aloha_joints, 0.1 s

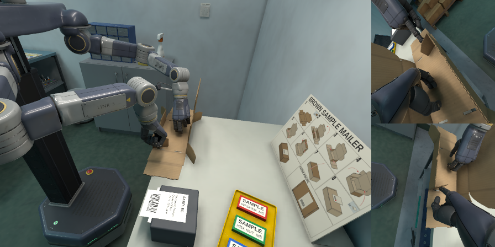R joints 42 85 -92 89 87 -78 -12, 468 -180 867, -24 -39 -89, 46 76 -46, 0, tips 31 83 87, 25 142 99, 5 40 64, -10 38 59, -21 38 54. L joints 21 77 -89 62 92 -64 -54, 571 54 821, 15 24 -96, -2 97 24, 34, tips 15 -21 125, 24 -68 123, 6 -73 125, -10 -40 66, -22 -39 60. Torso joints 517. Base. Camera 625 -649 1319, -3 83 -56, 99 8 6
[0.360, 1.349, -1.560, 1.091, 1.601, -1.109, -0.945, 0.36, 0.015, -0.021, 0.125, 0.024, -0.068, 0.123, 0.006, -0.073, 0.125, -0.010, -0.040, 0.066, -0.022, -0.039, 0.060, 0.731, 1.487, -1.612, 1.545, 1.526, -1.362, -0.212, 0.00, 0.031, 0.083, 0.087, 0.025, 0.142, 0.099, 0.005, 0.040, 0.064, -0.010, 0.038, 0.059, -0.021, 0.038, 0.054, 0.517, 0.000, 0.000, 0.000]

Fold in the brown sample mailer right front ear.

[0.343, 1.329, -1.589, 1.065, 1.577, -1.098, -0.945, 0.55, 0.015, -0.021, 0.124, 0.027, -0.103, 0.123, 0.007, -0.075, 0.127, -0.010, -0.040, 0.066, -0.021, -0.039, 0.060, 0.631, 1.508, -1.624, 1.523, 1.549, -1.381, -0.264, 0.00, 0.032, 0.083, 0.088, 0.028, 0.147, 0.092, 0.005, 0.040, 0.064, -0.010, 0.038, 0.059, -0.021, 0.038, 0.054, 0.515, 0.000, 0.000, 0.000]
